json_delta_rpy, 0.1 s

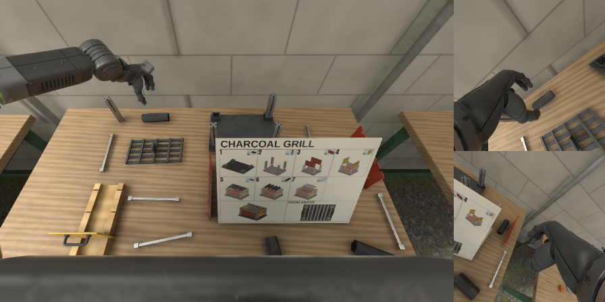R 241 -499 1103, 0 0 -100, 100 -9 0, 40, tips 15 19 125, 24 74 125, 6 74 125, -10 40 66, -22 39 59. L 598 279 968, -1 0 -100, -100 7 1, 56, tips 15 -11 124, 24 -82 125, 6 -82 125, -10 -41 66, -21 -39 60. Base. Head 0 58. Camera 59 -1 1457, 53 0 -85, 0 -100 0

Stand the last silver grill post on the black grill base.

{"right": {"position": {"x": -0.1, "y": 0.4, "z": 0.2}}, "left": {"position": {"x": 4.9, "y": 21.6, "z": -1.1}, "rotation": {"roll": 0.0, "pitch": 0.0, "yaw": 3.9}}}
